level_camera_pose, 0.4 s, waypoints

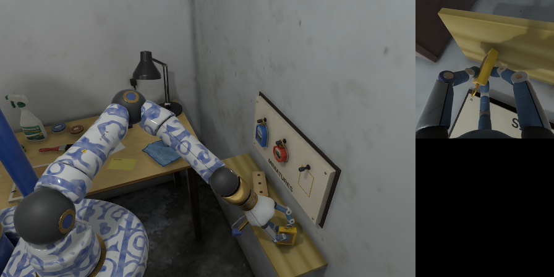R 192 757 522, 69 72 -12, 16 1 99, 20, tips 0 -19 146, 15 9 145, -15 9 145. Base. Camera 820, -3 62 79, 100 4 0
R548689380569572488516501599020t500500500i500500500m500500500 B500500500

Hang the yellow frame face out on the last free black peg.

R546689383568572514479501598005t500508497i492494496m508494496
